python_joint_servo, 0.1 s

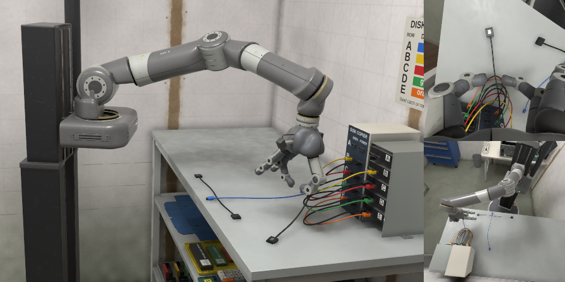R joints -3 69 -67 66 29 100 146, 662 -308 132, -6 3 -100, -61 79 6, 26, tips 0 -26 158, 30 123 159, 0 23 160, -30 124 157. Torso joints 772. Base. Camera 432 -1663 613, 0 97 -26, 100 2 5
arm.servo_j([-0.061, 1.210, -1.178, 1.147, 0.506, 1.737, 2.556])
arm.gripper.move(0.026)
arm.move_thumb(0.000, -0.026, 0.158)
arm.move_index(0.030, 0.123, 0.159)
arm.move_middle(0.000, 0.023, 0.160)
arm.move_ring(-0.030, 0.124, 0.157)
torso.move(0.772)
base.move(0.000, 0.000, 0.000)

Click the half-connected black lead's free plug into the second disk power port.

arm.servo_j([-0.078, 1.301, -1.203, 1.071, 0.370, 1.745, 2.548])
arm.move_thumb(0.000, -0.025, 0.158)
arm.move_index(0.030, 0.125, 0.156)
arm.move_ring(-0.030, 0.125, 0.157)
